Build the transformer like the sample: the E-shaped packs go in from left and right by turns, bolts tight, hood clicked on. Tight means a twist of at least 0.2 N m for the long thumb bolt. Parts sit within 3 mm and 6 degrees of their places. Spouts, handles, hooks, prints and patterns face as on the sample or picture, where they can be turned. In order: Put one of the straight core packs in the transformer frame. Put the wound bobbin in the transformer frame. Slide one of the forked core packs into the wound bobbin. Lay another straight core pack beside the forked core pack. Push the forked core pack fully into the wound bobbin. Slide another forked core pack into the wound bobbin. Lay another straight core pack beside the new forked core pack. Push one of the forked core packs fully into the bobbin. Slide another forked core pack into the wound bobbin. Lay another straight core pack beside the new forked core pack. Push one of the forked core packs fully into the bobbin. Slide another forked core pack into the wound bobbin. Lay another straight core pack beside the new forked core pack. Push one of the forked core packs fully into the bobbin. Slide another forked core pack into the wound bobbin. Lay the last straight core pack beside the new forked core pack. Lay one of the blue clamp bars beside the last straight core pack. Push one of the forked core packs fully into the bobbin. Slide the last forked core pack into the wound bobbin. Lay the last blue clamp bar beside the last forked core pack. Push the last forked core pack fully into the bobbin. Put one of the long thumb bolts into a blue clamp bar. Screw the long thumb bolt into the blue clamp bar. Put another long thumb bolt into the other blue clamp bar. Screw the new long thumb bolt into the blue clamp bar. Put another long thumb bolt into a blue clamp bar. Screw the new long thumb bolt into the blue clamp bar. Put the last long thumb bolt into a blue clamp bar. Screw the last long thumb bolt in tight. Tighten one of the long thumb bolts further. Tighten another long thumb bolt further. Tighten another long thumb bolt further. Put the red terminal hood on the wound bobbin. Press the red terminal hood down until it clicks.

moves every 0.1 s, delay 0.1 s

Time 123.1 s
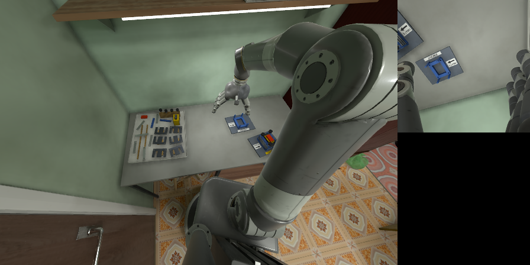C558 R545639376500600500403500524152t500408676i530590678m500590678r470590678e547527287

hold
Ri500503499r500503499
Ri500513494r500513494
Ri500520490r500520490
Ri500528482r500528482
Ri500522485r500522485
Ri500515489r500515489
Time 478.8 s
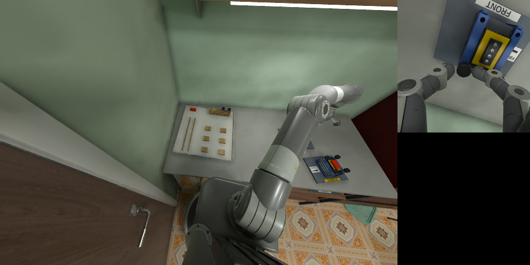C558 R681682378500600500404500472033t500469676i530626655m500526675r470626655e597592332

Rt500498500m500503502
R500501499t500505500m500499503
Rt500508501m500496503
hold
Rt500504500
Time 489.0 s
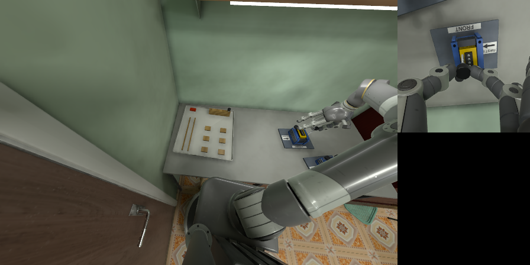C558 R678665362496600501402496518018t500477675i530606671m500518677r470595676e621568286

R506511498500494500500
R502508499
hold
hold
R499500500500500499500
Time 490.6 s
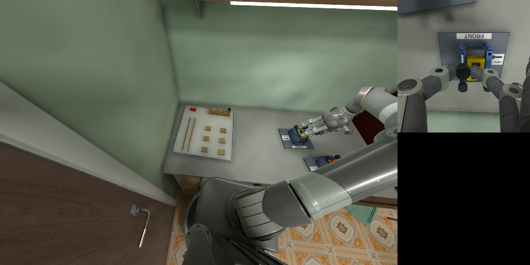C558 R680671358498600501400498508018t500477675i530606671m500518677r470595676e624571284

R499503500
R500504499
R500505499
R500504500
hold
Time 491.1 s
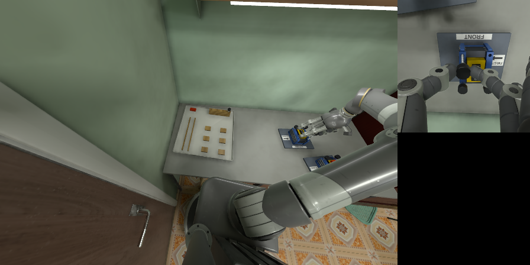C558 R680672358498600501400498508018t500477675i530606671m500518677r470595676e624571284

hold
hold
R500503500
R500506500t500523490m500467484
R500507500
R499507500
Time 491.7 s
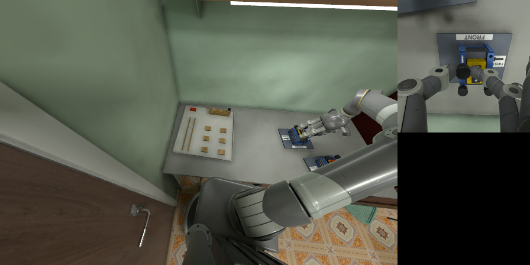C558 R680674358498600501400498508018t500477675i530606671m500518677r470595676e625572284

R499504500
hold
hold
hold
R500503500500493500500
R500507500500486500500
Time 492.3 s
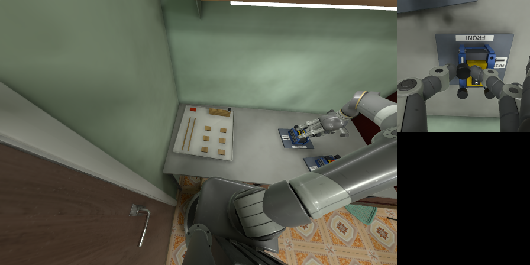C558 R680676358498600501400498508018t500478675i530606671m500519677r470595676e625573284

R500511500500480500500
R500512500500477500500
R500511500500483500500
R500509500500492500500
R500505500
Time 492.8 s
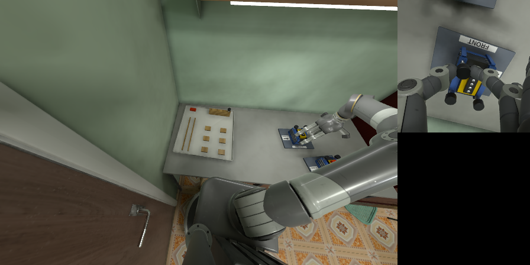C558 R680682358498600500403498475018t500478675i530606671m500519677r470595676e627576284

hold
hold
hold
Rt500503502i500505496m500486495r500513493
Rt500505503r500514493
Rt500508503i500505496r500514492
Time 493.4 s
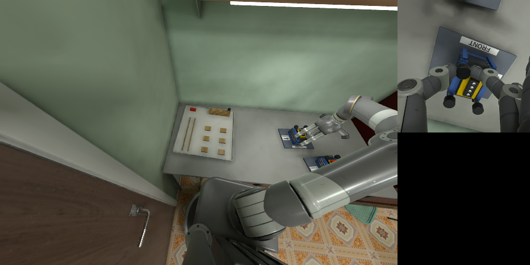C558 R680683358498600500404498473018t500477675i530607671m500518678r470597675e627577284

Rt500512500r500513491
Rt500515497i500506496m500487495r500513491
Rt500516493r500511492
Rt500511494r500508494
Rt500507494i500505496r500507494
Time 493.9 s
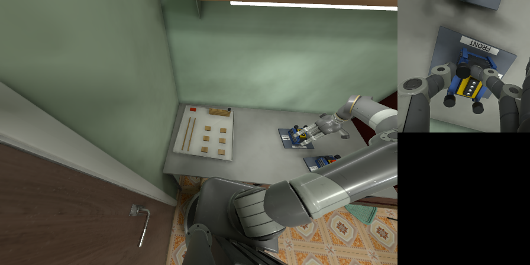C558 R681683358499600500404499473019t500477679i530608670m500520678r470619662e627577284

hold
hold
Rt500505498i500505496
Rt500508497i500505496r500501499
R500499500500503499500t500512496i500508494
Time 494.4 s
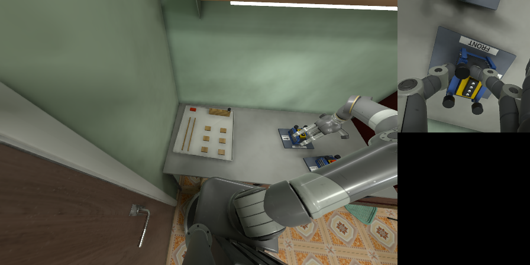C558 R680683358498600500404498473020t500475677i530608670m500518677r470625656e627577284

R500499500500521499500t500516495m500487495
R500499501500540500500t500519494e493492509
R501499501500547500500t500522492i500508494
R500499500500548499500t500524491i500508494
R499499500500549499500t500524490i500508494
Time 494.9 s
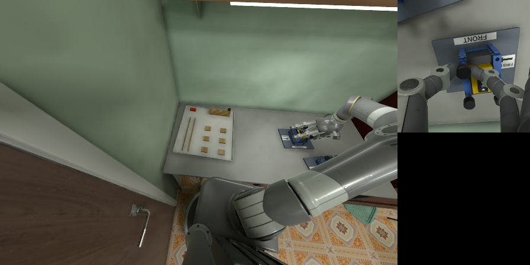C558 R681683358499600501405499532019t500478677i530613667m500520677r470626655e625575287

R499498501500549500500
R499498501500549500500
R499498501500549500500
R499498501499550500500
R499498502499550499500e492496509
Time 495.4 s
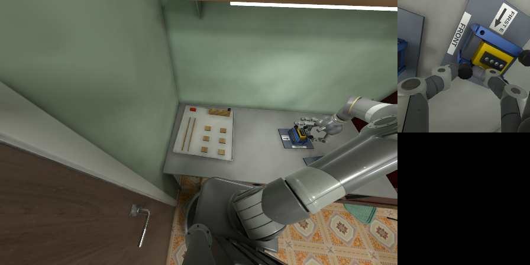C558 R681683358499600502472498596018t500480676i530619662m500522678r470626655e621571291

R500498502499551499500
R500498501500551500500
R501499501500551500500
R501498501499550500500
R501498501499550500500
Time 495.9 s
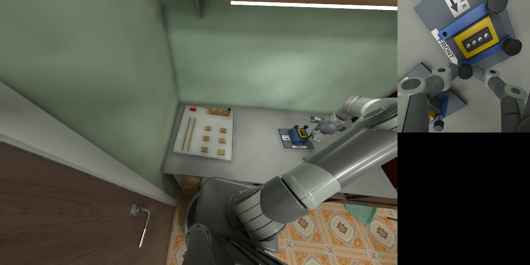C558 R680683358500600501565499576018t500480676i530619662m500522678r470626655e617569296

R501499501499551500500
R501498500500552500500
R501498500500553500500
R502498499499553500500e493501511
R502499499499553500500
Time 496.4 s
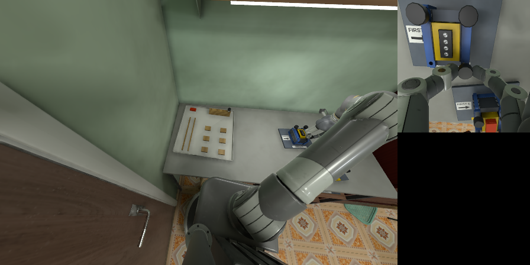C558 R680683359501600500599499486018t500481676i530619662m500522678r470626655e611568304

R501499498500553500500
R501498498500553500500
R501499498500553501500
R500499497500554501500
R500498497500554500500
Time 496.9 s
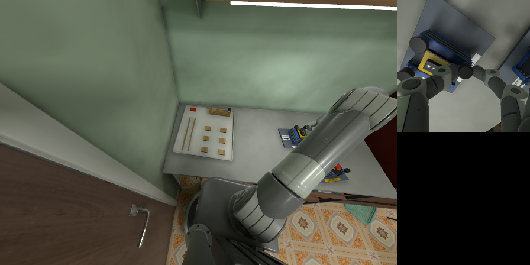C558 R680683359500600500538500408018t500481676i530619662m500522678r470626655e606569310

R500499497500554500500e492501509
R499498497500554500500
R499497497500555500500
R498496497500556500500
R498494497500554500500
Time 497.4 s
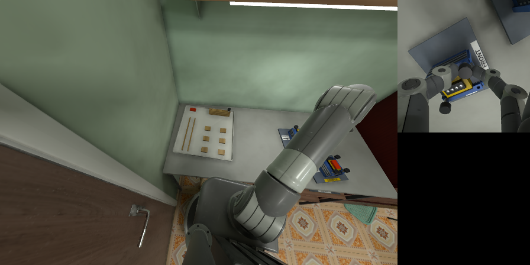C558 R681683358500600500438500422018t500481676i530619662m500522678r470626655e601572317

R498494498500536500500
R497495498500514500500
hold
hold
Rt500484500i500507494m500509500
Rt500482498m500512499
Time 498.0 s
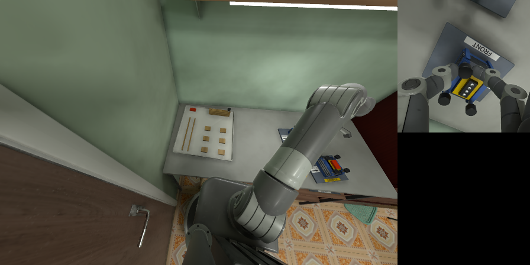C558 R681683358500600500410500456018t500480676i530619662m500522678r470626655e598574321

Rt500484497
Rt500487499m500507500
Rt500499501m500499501
Rt500504502m500496501
Rt500506501
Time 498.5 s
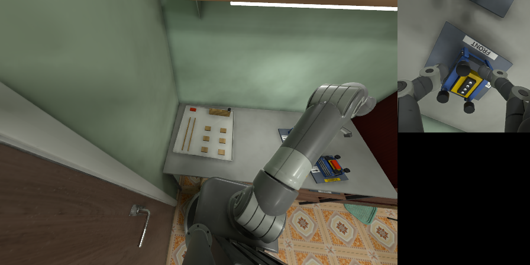C558 R680682358500600500411500455047t500463675i530624657m500533678r470626655e598573321

R500500500m500497500
Rt500503500
hold
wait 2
R500499500500477500500
R500499500500454500500
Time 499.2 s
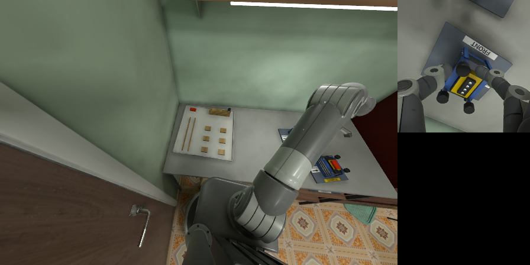C558 R680682358500600500411500455036t500469676i530624657m500529678r470626655e598573321

R500499500501446500500e511492484
R500500500501446500500
R500500500500447500500
R500501500500447500500
R500500500500446500500
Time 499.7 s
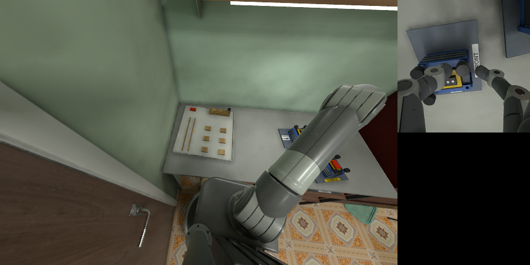C558 R680682358500600500488500401036t500469676i530624657m500529678r470626655e603569314

R500500500500446500500
R500500500500447500500e512497485
R500500500500447500500
R500499499500447501500
R499500500500447501500
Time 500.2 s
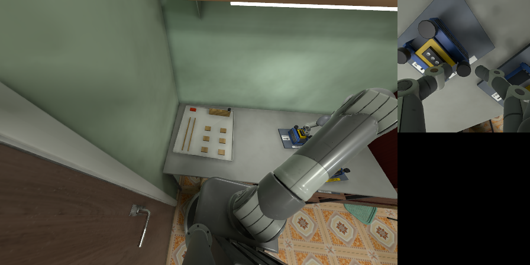C558 R681682358501600500580499440036t500469676i530624657m500529678r470626655e609568307

R500500500500446500500
R500500500500446500500
R500500500500447501500
R500500500500448501500
R500500500500449500500
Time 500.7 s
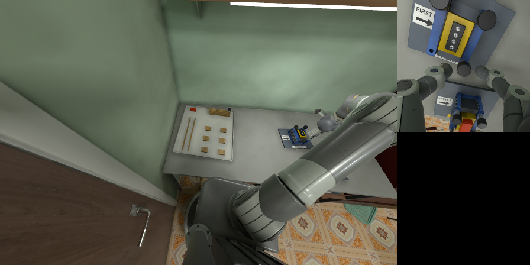C558 R681682358500600500592500539036t500469676i530624657m500529678r470626655e614569301

R500500499501450500500e509502487
R499500500500449500500
R500500499500449500500
R500500500500449500500
R500500500500449500500
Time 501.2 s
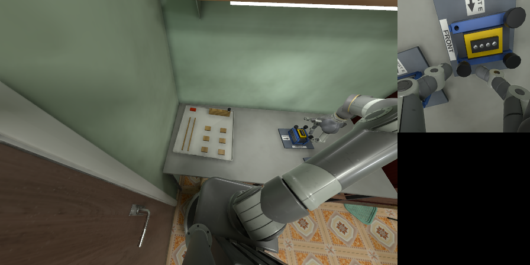C558 R680682358500600500517500599036t500469676i530624657m500529678r470626655e618569295

R500500500500449500500e509506490
R500500500500450500500
R500500500500451500500
R500499500500451500500
R500500500500451500500
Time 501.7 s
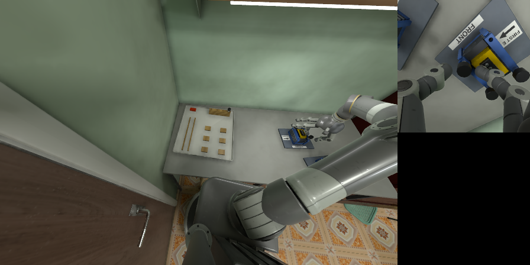C558 R681682358500600500427500568036t500469676i530624657m500529678r470626655e622572290

R500500500500451500500e510508490
R499502500499450500500e517517480
R500502500500449500500e522526475
R501501500500466500500e516521482
R501500500500488500500
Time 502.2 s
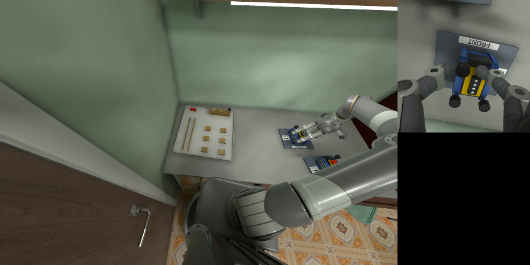C558 R680682358500600500403500477036t500469676i530624657m500529678r470626655e629579281

hold
hold
Rt500506500m500494500
Rt500510500m500481494
Rm500480493
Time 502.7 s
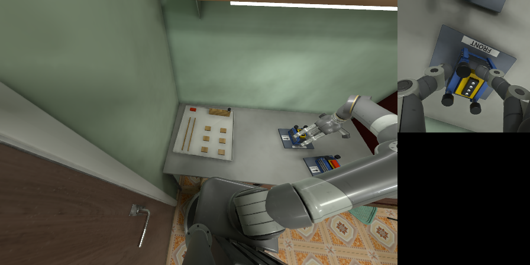C558 R681683358500600500406500467034t500470676i530624657m500528678r470626655e631582279

Rm500480492
Rt500506500m500481492
Rt500509499
Rt500513498
Rt500515496
Rt500517494
Rt500518492
hold
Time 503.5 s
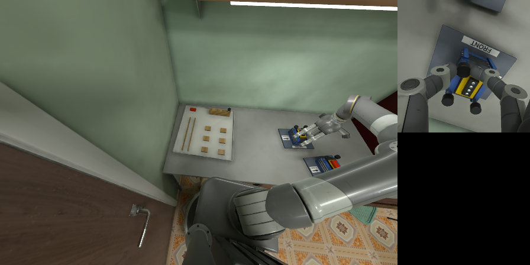C558 R681683358500600500406500467019t500478677i530624657m500520677r470626655e631581279

hold
R498500500500523500500e490486512
R498500500500546500500e479474526
R499500500500552500500e480479525
R499500500500551500500
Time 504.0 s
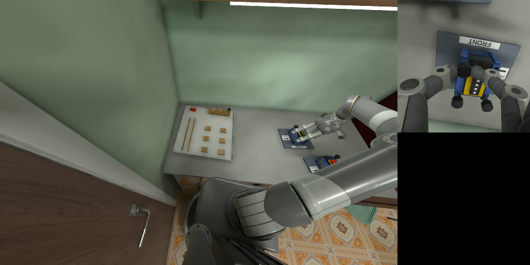C558 R681683358500600500400500501019t500478676i530625657m500520676r470626655e627576285

R499500500500550500500
R499500500500550500500
R499500500500550500500
R499500500500550500500
R499500501500550500500
